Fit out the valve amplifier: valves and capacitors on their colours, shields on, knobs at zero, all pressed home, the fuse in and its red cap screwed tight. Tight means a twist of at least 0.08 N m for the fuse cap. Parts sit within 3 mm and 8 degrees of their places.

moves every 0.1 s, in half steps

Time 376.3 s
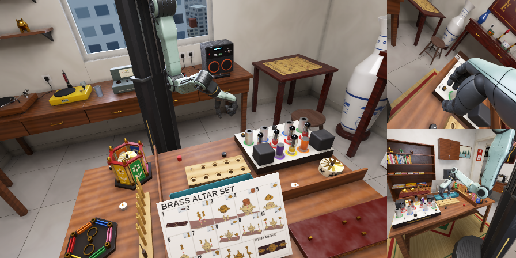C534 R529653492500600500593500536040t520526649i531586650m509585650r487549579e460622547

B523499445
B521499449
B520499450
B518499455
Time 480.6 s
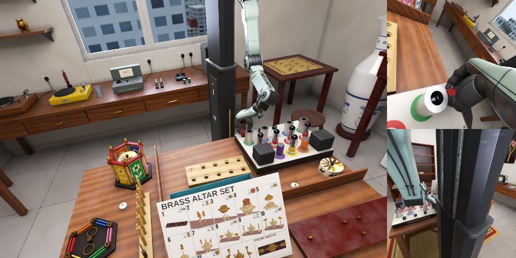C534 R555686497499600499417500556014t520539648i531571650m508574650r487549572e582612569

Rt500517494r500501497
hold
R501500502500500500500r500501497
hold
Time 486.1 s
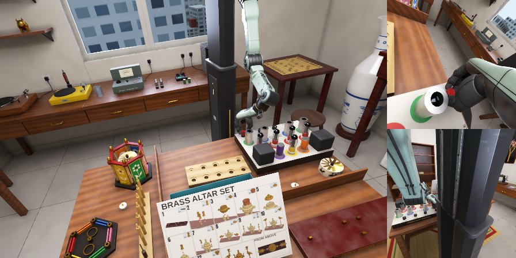C534 R555686498499600500418499558014t521538648i531570650m508572650r487551567e582611568

R503500501499490498500t499503499i500499499m500498499
R504500503499490498500t500499500i500501500m500501500
R503498501500484500500
R500500500500456500500t500499500i499500500m500501500
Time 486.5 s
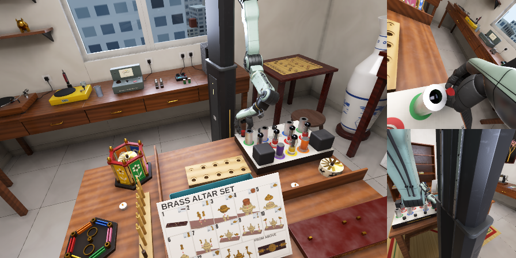C534 R555686498500600500414500551018t521537649i532573650m508574650r487551567e582612570

R500500500500428500500t500499500i499500500
R500500500497416499500t500496500i500503500m500504500
R500500500497412499500m500504500
R501500497498414501500t500498500i500503499m500504500
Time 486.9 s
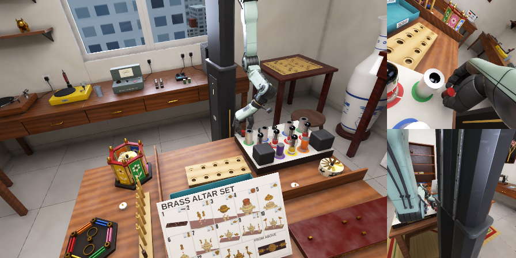C534 R555686498501600501400501494023t521534649i531575650m508577650r487551567e582619589

R500498496496420502500i500501500m500501500
R499498498496426500500i500501500r500499501
R500498500498434501500t499501500i500501500r500498506
R500498500498440501500t499500500i499501500r500497508
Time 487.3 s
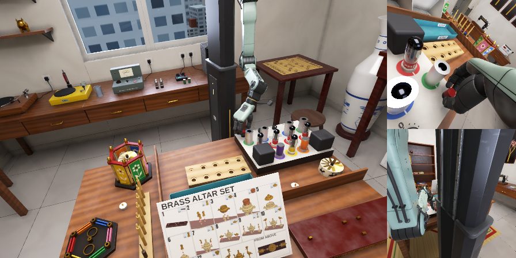C534 R555686498500600501419501442025t521534648i531577650m508578650r487550569e581622604

R499498498497442499500r500498508
R499498498496458500500t499500500m500501500r500499506
R499498498496482502500i500501500r500500504
Rr500500503
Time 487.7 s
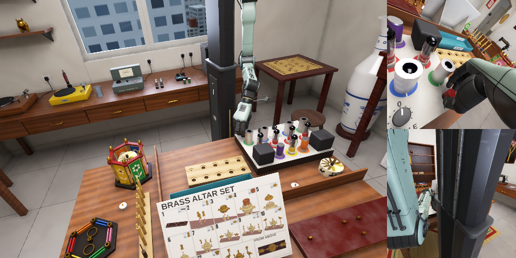C534 R555686497500600500440500420026t520534648i531578650m508579650r487548578e581622610

R500498500
hold
R500500500500502500500t500503500i500497500m500496500
R500500500500506500500t500505500i500496500m500495500
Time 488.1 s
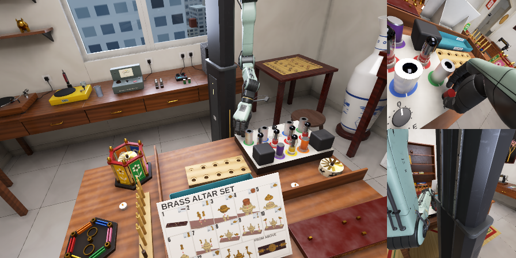C534 R555686497500600499439499421024t520535649i531577650m508577650r487548579e581622610

R500500500500508500500i500495500m500495500
R500500500500508500500t500499500i500495500m500495500
R499500498499520498500i500495500m500499500
R500500500500540500500i500495500
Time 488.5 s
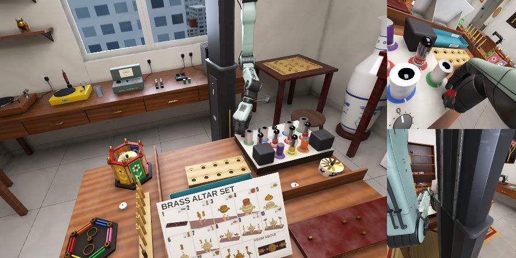C534 R555686497500600499429500430019t520534649i531571650m508574650r487548579e581622608

R501502502502554499500i500495500
R501502502502560499500t500504499i500499499m500497499
R501500502502568499500t501511497i499496498m499493497r500501498
R501500502502574499500t501518495i498493497m499489496r500500496
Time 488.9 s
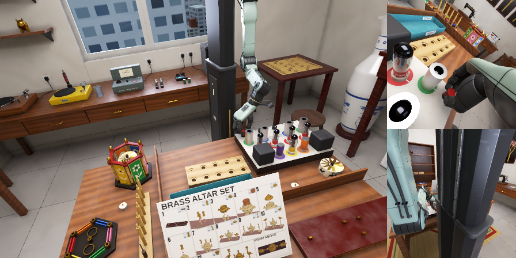C534 R555686498501600499404500472016t520538648i531570650m508575650r487549578e581621598

R501500502502578499500t501519494i498491496m499488495
R501500502502582499500t501517495r500500496
R501500502503584501500i498490497r500500497
R501498502502586499500i498491497r500500497
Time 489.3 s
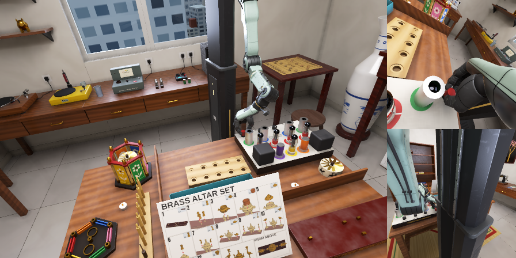C534 R555686497499600499406500535014t520539648i531570650m508574650r487548574e583616579

R502498504502570499500r500501497
R502498504502534499500
Rr500501497
R504498503501500497500
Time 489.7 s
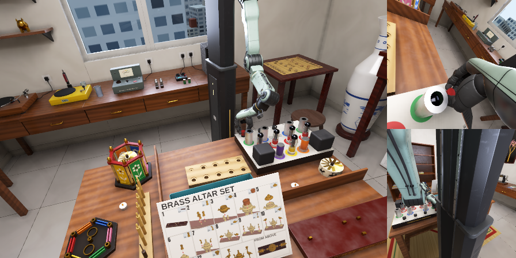C534 R555686498499600499417500556014t521539648i531570650m508573650r487550570e582612569

Rt500517495r500501497
hold
R500500500500500500500
Rt499516495m500490496r500501499
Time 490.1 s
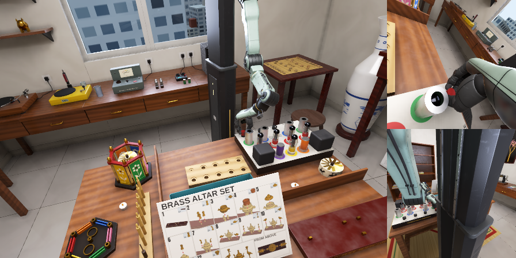C534 R555686497499600500418499557014t520539648i531570649m508573650r487550568e582611568

hold
hold
R500500500500500500500
hold
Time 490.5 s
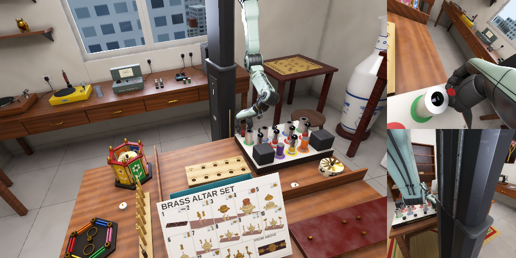C534 R555686497499600500418499557014t520539648i531570649m508573650r487551567e582611568

hold
hold
R501498502499496498500t499512496i498493498m500492497
R504498503501492497500t500504499i499498499m500497499
R504498503501490497500t500499500i500501500m500501500
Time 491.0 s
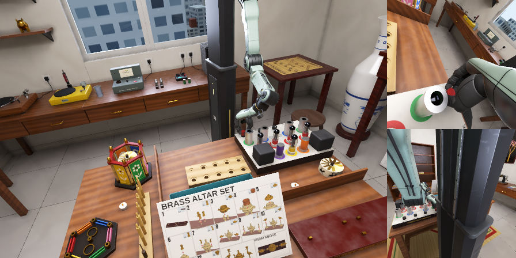C534 R555686498500600500416500555015t520538648i531570650m508574650r487551567e582612569

R504498503500486500500
R501500502498460501500t499499500m500501500
R501500502500428500500t499499500i500500499
R500500500500414500500t499497500i500502500m500503500
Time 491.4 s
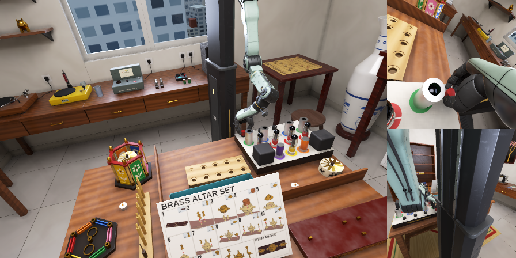C534 R555686498500600500403500526019t521536648i531573650m508575650r487551567e582616579

R500500500498414501500i500502499m500503499
R500500500498416501500t499497500
R499500498497422499500t500500499m500501500
R501500497497426499500t500501500i499501500r500499501
